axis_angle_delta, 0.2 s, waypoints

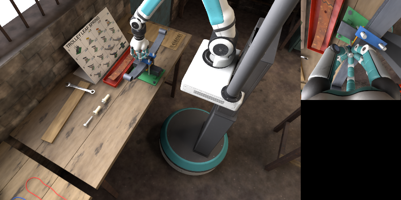R 484 36 1018, 0 0 -100, -90 44 0, 16, tips 0 -16 147, 15 -5 147, 9 12 147, -9 13 147, -16 -5 147. Base. Camera 34 795 1923, 24 -47 -85, -89 -45 0

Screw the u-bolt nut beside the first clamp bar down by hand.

position: 0.0 0.0 -0.1; rotation: -0.01 0.00 -1.00 11.5; gripper: 0.0; thumb: 0.0 0.6 -0.4; index: -1.0 0.3 -0.6; middle: -0.7 -0.9 -0.6; ring: 0.6 -0.9 -0.7; little: 1.0 0.2 -0.6
base: 0.0 0.0 0.0
